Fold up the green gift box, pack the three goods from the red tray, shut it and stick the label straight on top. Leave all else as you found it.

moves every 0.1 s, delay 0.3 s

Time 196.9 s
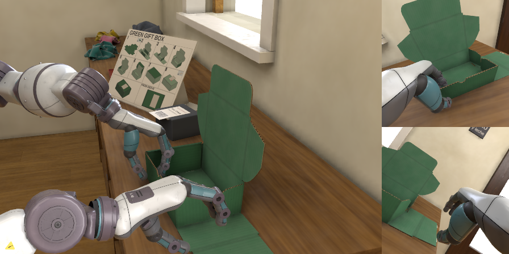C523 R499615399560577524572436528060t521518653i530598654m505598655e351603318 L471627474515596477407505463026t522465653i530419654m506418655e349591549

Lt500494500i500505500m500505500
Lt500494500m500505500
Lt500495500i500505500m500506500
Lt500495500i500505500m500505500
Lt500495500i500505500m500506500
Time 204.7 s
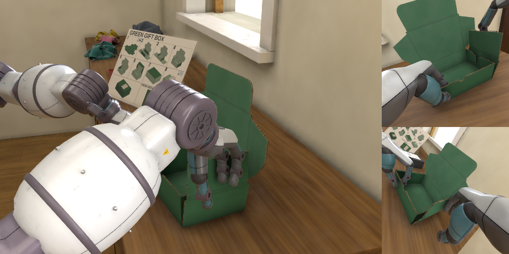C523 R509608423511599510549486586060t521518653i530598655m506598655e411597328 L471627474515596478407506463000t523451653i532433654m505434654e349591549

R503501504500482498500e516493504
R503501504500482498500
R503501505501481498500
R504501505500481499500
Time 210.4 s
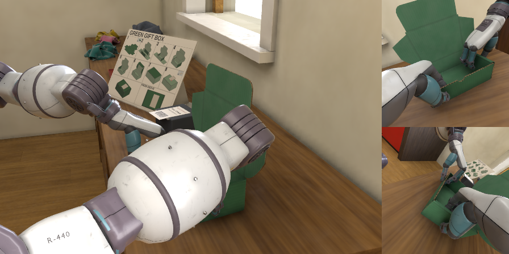C523 R507630442510599511456494590019t522541652i530581654m506581654e433589343 L471627474516596478407506463000t521450653i527433654m505434654e349591549

R502498498508499503500t502519494i500484495m501490496
R501498498505499502500
Rt502518494i499486495m500491497
R500500501t502518493i500489496
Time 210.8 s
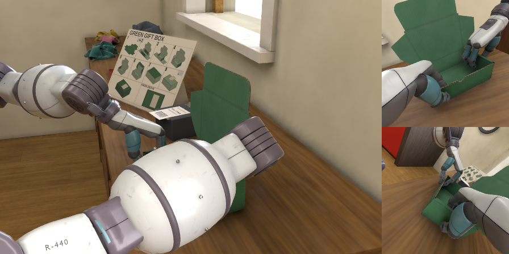C523 R507630441505598521456483588013t521544651i530577654m506578653e432590343 L471627474515596478407506463000t521451653i527433654m505434654e349591549

Rt503519493i500488496m500493498
hold
Rt503520493i499487496m501492498
Rt503521492m500492497
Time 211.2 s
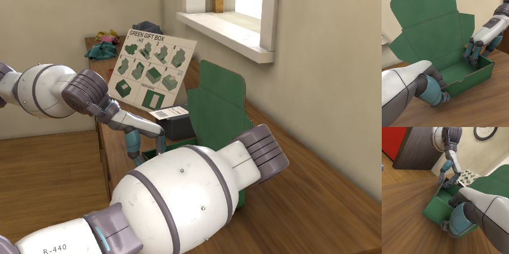C523 R508629441503597526455478587004t521548651i530572652m506573652e432591343 L471627474516596478407506463000t521451653i527433654m505434654e349591549

Ri499486495m500491497
hold
R500501501498500499500
R499502502494501497500
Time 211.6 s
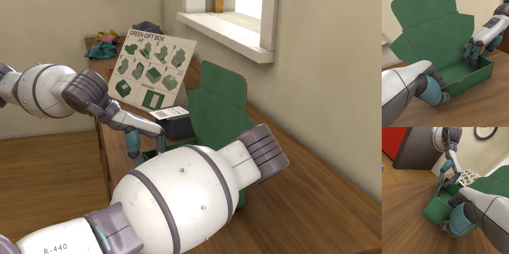C523 R508629441503597525455479587004t521548651i529572653m506573653e432591343 L471627474516596478407506463000t521451653i527433654m505434654e349591549

R499502503491502496500 Lt499473488m501508496
R499503503490502496500t503523492m501491496
R499503503489502495500
R499504502489502495500
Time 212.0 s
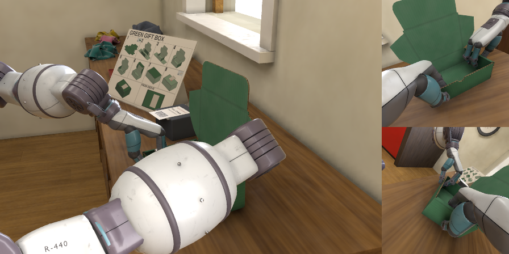C523 R508629441506598520455485588004t521547651i529571653m505572653e432590343 L471627474516596478407506463000t521451653i527433654m505434654e349591549

R499504502492501496500
hold
hold
R500504499499500500500
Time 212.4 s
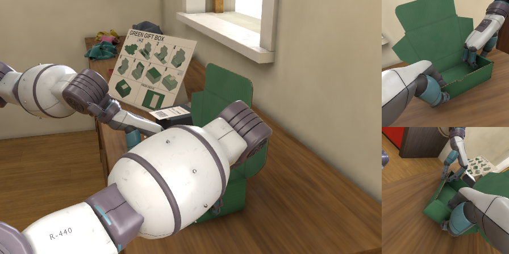C523 R508630442513599505457501590004t521547652i529570653m506571653e434588343 L471627474516596478407506463000t521450652i527433654m505434654e349591549

hold
hold
Rt502513496i500494498m500496498
Rt500501500i500499500m500499500
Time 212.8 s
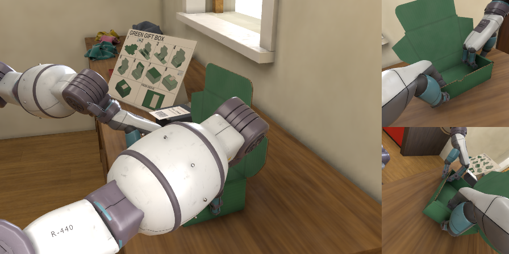C523 R508630442514599503457504590004t521547652i529570652m506571653e435588343 L471627474516596478407506463000t521450652i527433654m505434654e349591549

Rt500499500i500501500m500501500
hold
Rt500500499i500501500m500501500
Rt500500499i500501500m500501500
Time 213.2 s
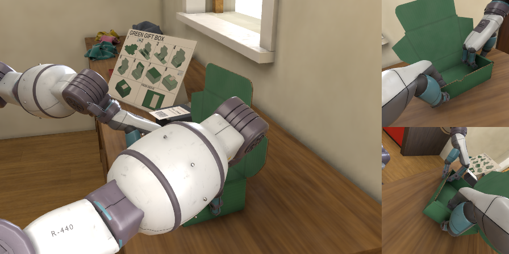C523 R507630442514599503457504590006t520545653i529571653m506572653e435588343 L471627474516596478407506463000t521450652i527433654m505434654e349591549

Rt500495500i500505500m500505500
R501500500t501488501i500513501m500511501
Rt501486501i500519501m500513501
Rt501487500i501515501m500513501
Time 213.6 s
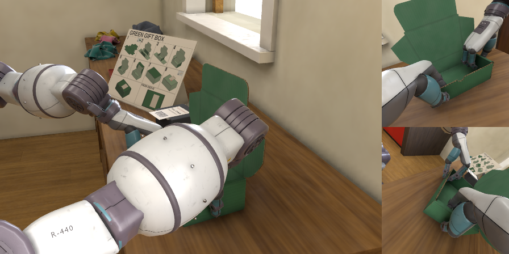C523 R507631442514599503457504590009t520544652i529573653m506573653e435588343 L471627474516596478407506463000t520450652i527433654m505434654e349591549

Rt500490500i501509500m500509500
Rt500494500i500503500m500505500
Ri500500501
hold
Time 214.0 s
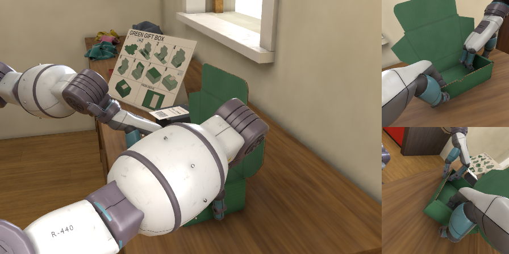C523 R508631442514599503457504590042t521528653i530592654m506589654e435588343 L471627474516596478407506463000t520450652i527433654m505434654e349591549

Ri500498500
hold
hold
hold
hold
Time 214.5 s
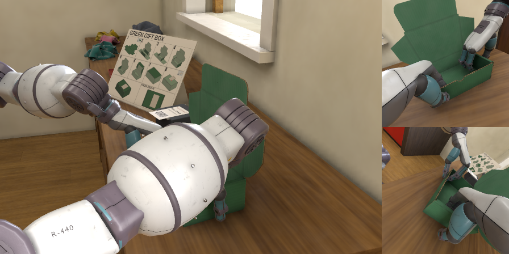C523 R508631442514599503457504590047t521524653i530592654m506592654e435588343 L471627474516596478407506463000t520450652i527433654m505434654e349591549

R500502500
Lt499474488i502521490
hold
R500500501
hold
R500497500
R501479500
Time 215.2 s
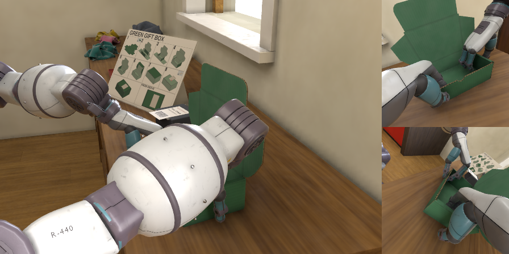C523 R507631442514599503457504590047t521524653i530592654m506592654e435588343 L471627474515596478407506463000t521450652i528433654m505434654e349591549

R501462499500501500500
R502462497502505500500
R500475494504510500500
R501484492505514499500
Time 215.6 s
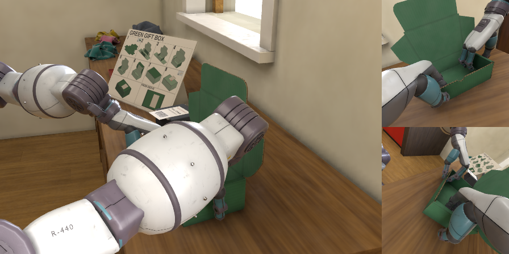C523 R507628442514599502457504590047t521524653i530592654m506592654e435588343 L471627474515596478407506463000t521450652i529433654m505434654e349591549

R503489490506515499500
R505497487506514499500
R506503484505511499500e481509487
R504505489502506499500
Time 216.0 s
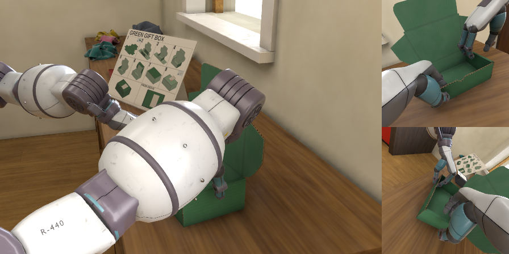C523 R508615440516599505470500595047t521524653i530592654m506592654e434587338 L471627474515596478407506463000t521450652i529433654m505434654e349591549

hold
R501501500
R501501500500500500500
hold
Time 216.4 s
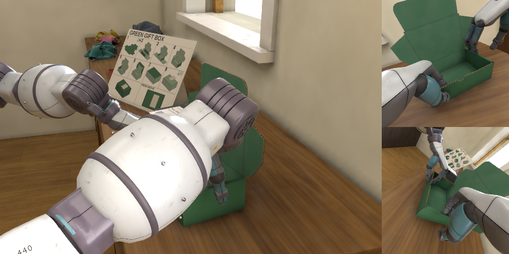C523 R510614434518598509485494599047t521524653i530592654m506592654e427590333 L471627474516596478407506463000t521450652i529433654m505434654e349591549

R500504500i500501500
R500507500
R500509500
R500511500i501500501
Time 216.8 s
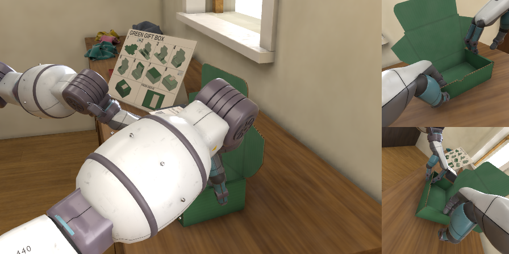C523 R510614434518598509485494599047t521524653i530592654m506592654e427590333 L471627474515596478407506463000t521450652i529433654m505434654e349591549

R500513500
R501515500
hold
R501514499
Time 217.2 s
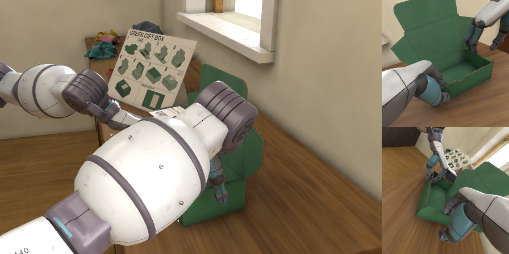C523 R510615434518598510485493599047t521524653i529592654m506592654e427590333 L471627474516596478407506463000t521450652i529433654m505434654e349591549

Ri501502501
Ri501502502
hold
Ri501503502
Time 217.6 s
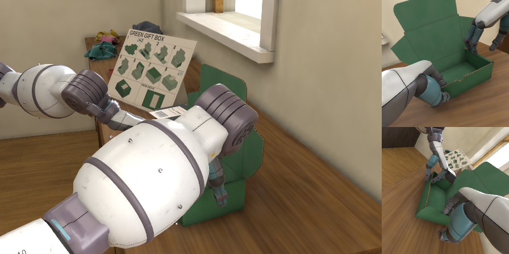C523 R510615435518598512485491598047t521524653i530591654m506592654e426590333 L471627474516596478407506463000t521450652i529433654m505434654e349591549

Lt498480492i500516493m501506497
R501513499 L501504500t499493498i500505498m500502499
R501511500 L501503500t500501500i501500500m500499500
R501510500i502503501 L501501500i501500500
L501500500t500501500i500500499
R501510500i501504501 L501499500i499500500m500499500
L501494500t500503500i499498500m500497500
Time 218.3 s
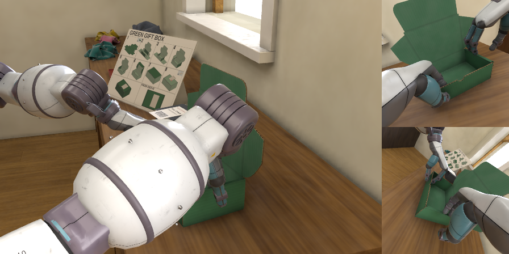C523 R510615435518598512485491598047t521524653i530591655m506592654e426591333 L471627474515596478407506463000t521452653i529431654m505433654e349591549

L502476501t500508500i500493500m500491500e509493505
L503459502500501500500t500511500i501488499m500488499e515488509
L504461505502505500500t500512500i501488500m501488500e515484513
R500510500 L503476507504510500500t500512500i501489500m501489500e510483517
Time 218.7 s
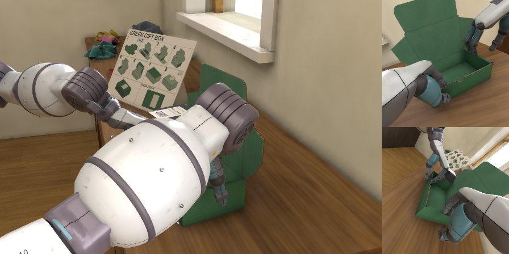C523 R510615435518598511485491599047t521524653i530592655m506592654e427590333 L470625474515596478407506463004t521454653i528429654m505430655e349591549

L503488509506514499500t500511501i501490501m501490501e505480520
Ri501504500 L503495510507516499500t500510500i500491500m500491500
L503497511507517499500t500506500i500495500
L502499511506518498500
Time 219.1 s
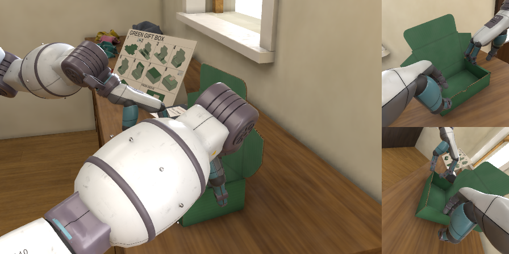C523 R510615434518598511485492599047t521524653i530592655m506592654e427590333 L471611476514597481404508472033t521469653i529414654m506415654e354585554

Ri500503501 L502499512506518498500
L502499512507518499500
L503498512507518499500
L502499511507517498500
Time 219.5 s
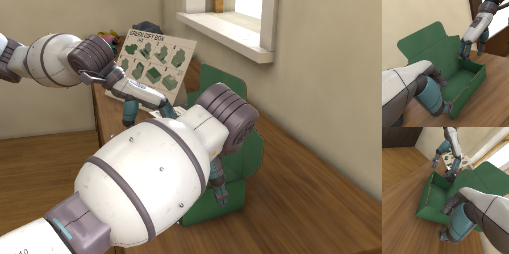C523 R510615434518598511485492599048t521524653i530593654m506592654e426590333 L472610481512598488401512499048t521476653i530408654m506408654e355576563

L502498511507517498500
L502499511506518499500
L502499512506518499500
L502499511507518499500
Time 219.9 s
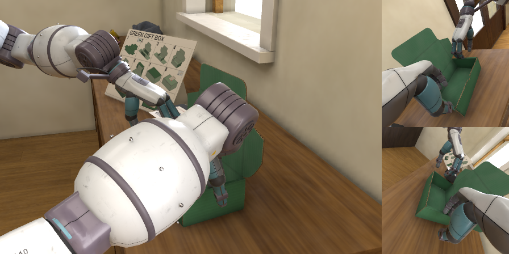C523 R510615434518598511485492599048t521524653i530592654m506592654e426590333 L472608486513599496404514525048t521476653i530408654m506408654e355567570

L502498511507517498500e505477513
L502499511507517498500
L502499512507517499500
L504501512506517499500
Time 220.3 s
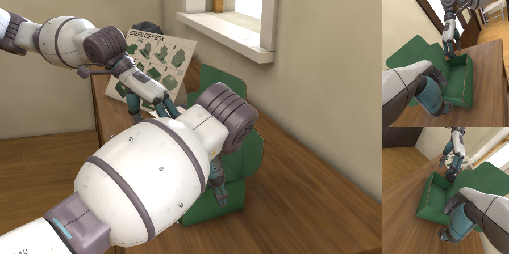C523 R510615434518598511485492599048t521524653i530592654m506592654e426590333 L473607491515599503415511551048t521476653i530408654m506408654e356558576

L510514518504511500500
L516527522502505501500
Ri501503501 L513522516
hold
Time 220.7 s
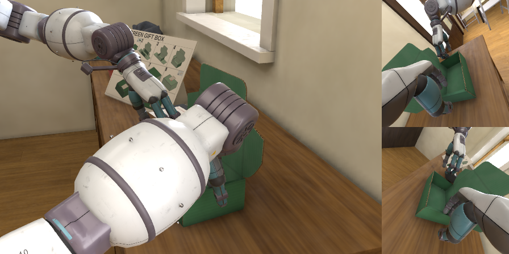C523 R510615434518598511485492599048t521524653i530592654m506592654e427590333 L474607496519598509430508571048t521476653i530408654m506408654e358550580

hold
hold
hold
hold
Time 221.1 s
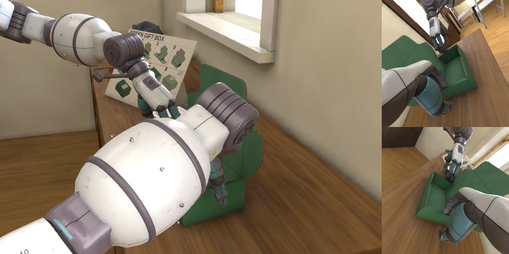C523 R510615435518598511485492599047t521524653i530592654m506592654e427590333 L478614502519598509431506572048t521476653i530408654m506408654e359550580

L502502500
L503503500
hold
hold
hold
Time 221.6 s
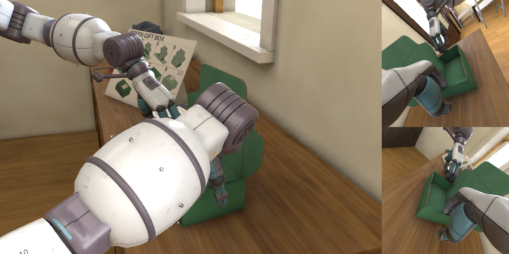C523 R510615434518598511485492599048t521524653i530592655m506592654e427590333 L478614502519598509431506572048t521476653i530408654m506408654e359550580

L500504499500499500500
L499508498
L499510498
L500510500
L500512501
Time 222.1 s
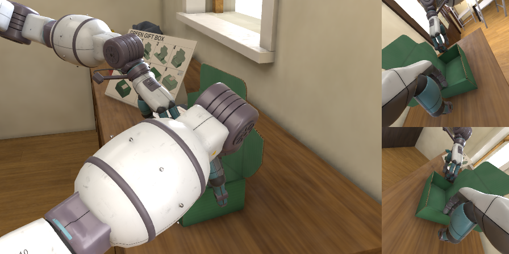C523 R510615434518598511485492599048t521524653i530592654m506592654e427590333 L478615501519598509431506572048t521476653i530408654m506408654e359551580

Ri501502501 L500514501i501500501
hold
Lm501498503
hold
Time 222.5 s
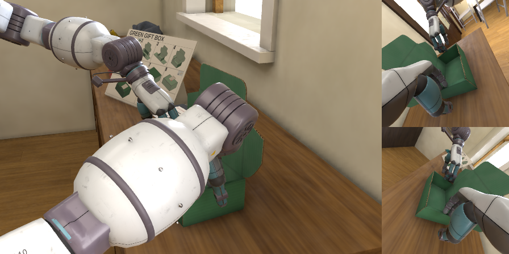C523 R510615434518598511485492599048t521524653i530593655m506592654e427590333 L478616501520598509431508572048t521476653i529407654m505409653e358552579

Lm501497504
L499512502501499503500m501496504
hold
Li499502500m501495504
Li499503500
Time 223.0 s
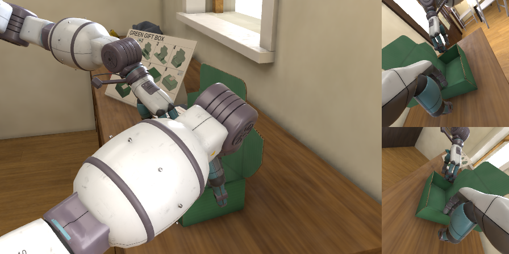C523 R510615434518598511485492599048t521524653i530593655m506592654e426590333 L478616501522597508431509572048t521476653i530407655m505410653e358552579

L500514502
L499515503m501494504
Ri501501501 L499516504i500503499
L499517504
L499518504m502493504
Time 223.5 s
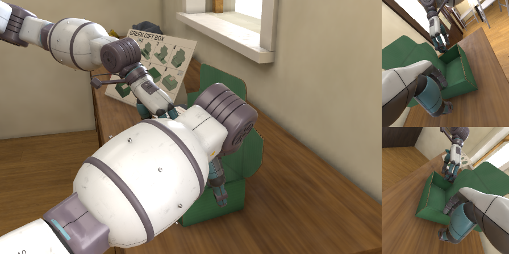C523 R510615434518598511485492599048t521524653i530593655m506592654e426590333 L478616501522597508430510571047t521476653i530407655m506410653e358552579

hold
Lm501493505
Li500504499m501493505
hold
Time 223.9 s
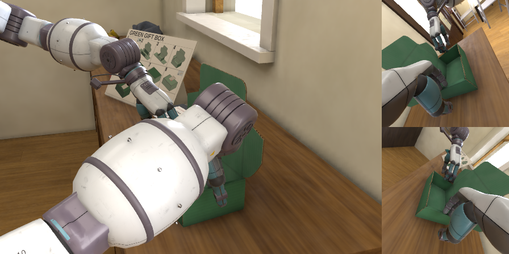C523 R510615434519598511486492599048t521524653i530592655m506592654e426590333 L478616501523597508430511571048t521476653i530407655m506409653e357552579

Li500505499m501492505
R501507501 L499517503
R500495503498502501500 L499516503i500504500m501491505
R499483506499504503500 L500514502
R498483511502508506500 L499512502i500505500
R495493515504511509500i499499499 L499510502
R493501517505513511500 L499509502m500490505
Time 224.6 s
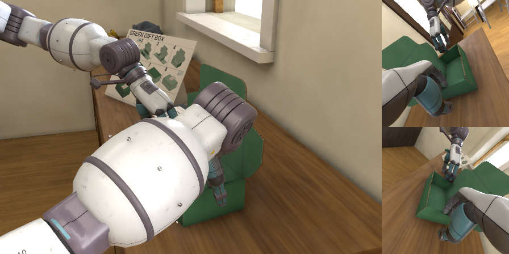C523 R509614434518598510487492599048t521524653i530593655m506592654e427590333 L478616501523597508430511571048t521476653i530407654m506409654e357552579

R493501517505514511500 L500508502
R493502516505514511500 L500508502m500491503
R493503516505513510500
R493502516505514510500 Li499502500m499491502
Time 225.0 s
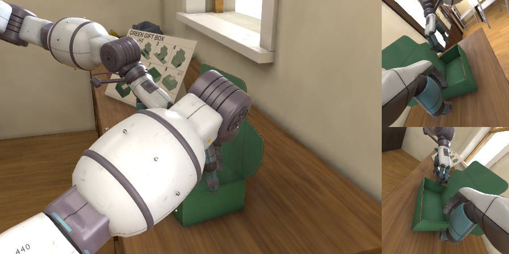C523 R507609440508599513503487599048t521524653i530592655m506592654e426592336 L478616501522597508430510571048t521476653i530408655m506408656e357552579

R492502516505514511500 L500509501m499492501
R492503516505514510500e484513516
R493503516505513510500 Li500502500m499492501
R492504516505513510500
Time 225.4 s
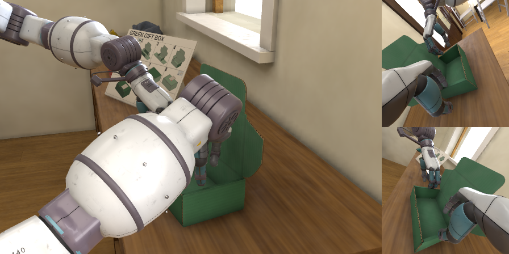C523 R503609447496598520525482595048t521524653i530592655m506592654e422597341 L477615501521597509430509571048t521476653i530409655m507407656e357552580

R492503516505514510500 Li500501499m500494500
R491503516505514511500 Li501501500m500496500
R492502516505514510500
R492503516505514510500 Li501500500m500498500
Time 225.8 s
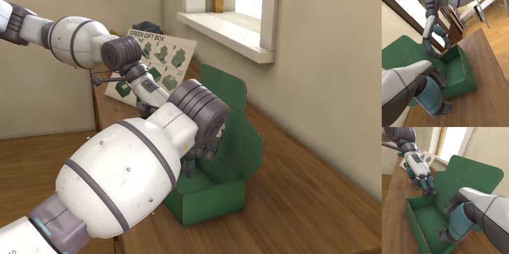C523 R499609454486595529547480586048t521524653i530592655m506592654e415602348 L477615501520598508430508571049t521476653i529409655m505405656e358551579

R492504516505513510500 Lm500499500
R491509520504511508500 Lm501500500
R491517524503508506500 Li500499501m500501500
R492526530e490505513 Lm500502500
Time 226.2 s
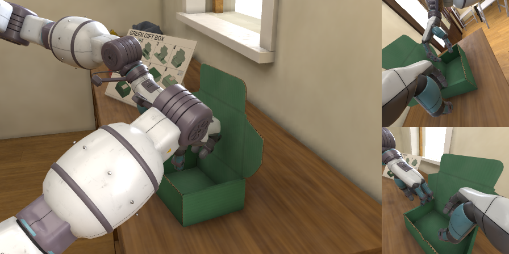C523 R495609460480590539564482575048t521524653i530592655m506592654e408607354 L478616501520598508430508571050t521476653i530409654m505403655e358551579

R492534534500501501500e497502506
R493540532500501500500e497502506 Lm501503500
R492542528e500500499 Li500498501
R492531521e501499497 Lm500503499
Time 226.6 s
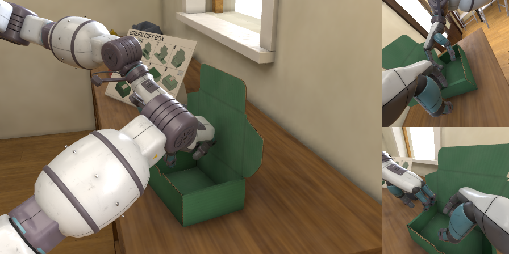C523 R491615472476585547576486564048t521524653i530592655m506592654e401611362 L478616501520598508430508571049t521476653i530409654m505404655e358551579

R494517513 Li501497501
R495507509
R497503506 Li501497501
R499501505
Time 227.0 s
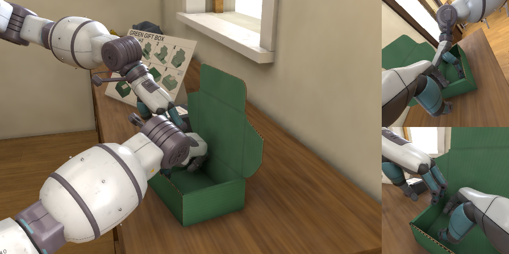C523 R488629483476585547576487563048t521524653i530592655m506592654e402611363 L478616501520598508430508571048t521476653i529409654m506406655e358551579

R499501504 Li501497501
hold
hold
Ri501502500 Li501496501
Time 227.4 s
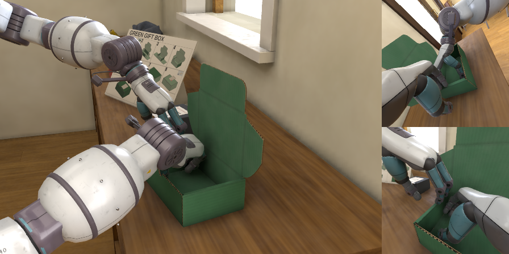C523 R486632486476585547576486563047t521524653i529592654m506592654e401611364 L478616501520598508430508571047t521477653i530409654m506408654e358551579

Ri502502500
hold
Ri502502501 Li500495501
hold
L500509501
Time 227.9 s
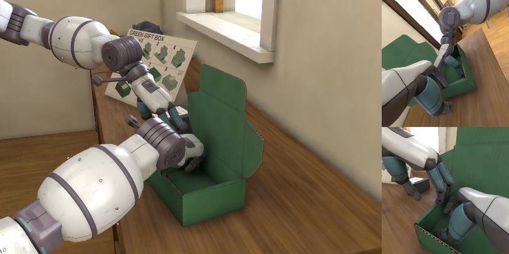C523 R486632486477585547577486563047t521524653i529591654m506592654e401611364 L478616501520598508430508571047t521477653i530409654m506408654e358551579

L501510501m500499501
Ri501502500 L500511501i500502499
L499512501i500503499m500496503
L499513502
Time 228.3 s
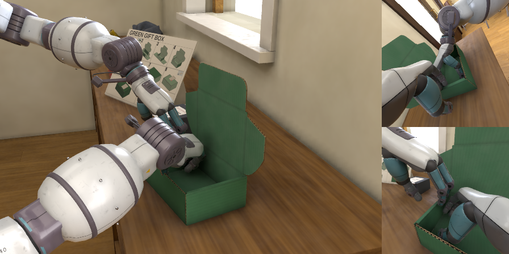C523 R486632487476585547577486563047t521524653i530592655m506592654e401611364 L478616501520598509430508571049t521477653i530404655m505410652e358552579

L499514502i500502500m501494504
Ri500501500 L499515502m501493505
Li500501500
Lm501491506
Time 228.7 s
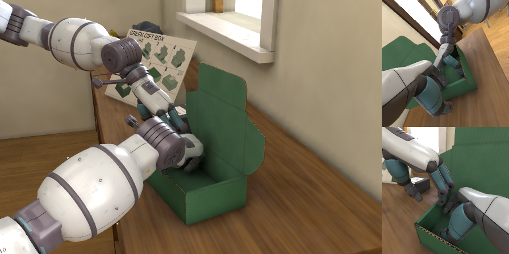C523 R486632487476585547577486563048t521524653i530593655m506592654e401611364 L478617501521597509430509571047t521477653i530407655m505411652e358552579

hold
Li500501500m501490506
Lm501489506
L499514502m501488507
L499511502501499504500i500502500
L499506502501497504500m500487506
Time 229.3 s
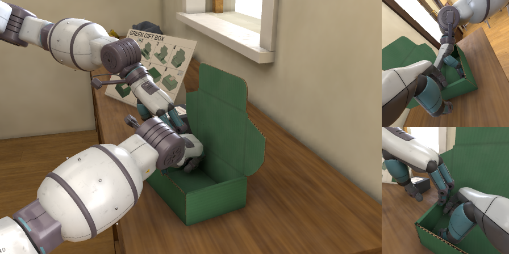C523 R486632487476585547577486563048t521524653i530593654m506592654e401611364 L478616501522597508430510571047t521477653i530407655m506411652e357552579

Ri500500501 L499503502501497504500m500487505
L499499502
L500499502m500488503
Ri501501500 L500501503
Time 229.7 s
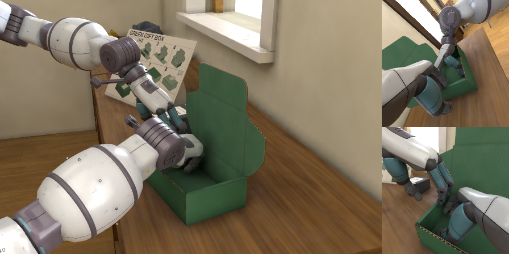C523 R486632487476585547577486563048t521524653i530593654m506592654e401611364 L478616501522597509429510570047t521477653i530408655m506409655e357552579

L499502503i500499500m499506497
L499504502m499510496
L499507500m500509496
Ri499500499 L499508500
